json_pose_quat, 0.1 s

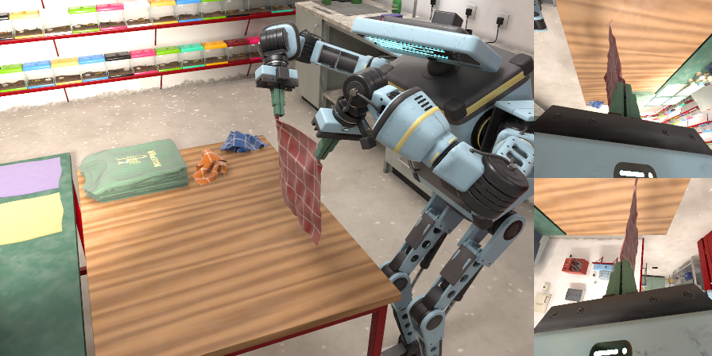R 522 -129 1163, 21 64 -74, -96 0 -27, 2. L 522 126 1157, 23 -42 -88, 97 -1 25, 2. Base. Camera 1007 1041 1693, -31 -81 -50, -93 37 -2
{"right": {"position": [0.522, -0.129, 1.163], "rotation": [0.328, -0.692, 0.625, 0.148], "gripper": 0.002}, "left": {"position": [0.522, 0.126, 1.157], "rotation": [0.239, 0.707, 0.662, -0.063], "gripper": 0.002}, "base": [0.000, 0.000, 0.000]}

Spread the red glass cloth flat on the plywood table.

{"right": {"position": [0.522, -0.130, 1.163], "rotation": [0.328, -0.692, 0.626, 0.148], "gripper": 0.000}, "left": {"position": [0.522, 0.125, 1.157], "rotation": [0.239, 0.707, 0.663, -0.062], "gripper": 0.000}, "base": [-0.001, 0.018, 0.000]}
